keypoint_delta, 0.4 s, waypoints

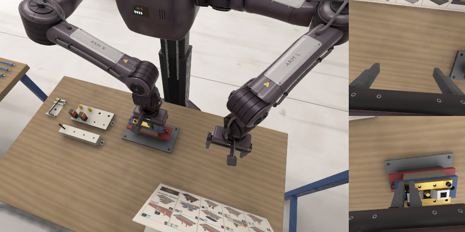R -99 706 352, 0 100 0, -94 0 33, 9. L 159 685 248, 0 100 0, -95 0 31, 110. Base. Camera 857, -2 87 49, 100 3 0

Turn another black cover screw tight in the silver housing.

R498500501509499483491499515 L500500500 B500500500
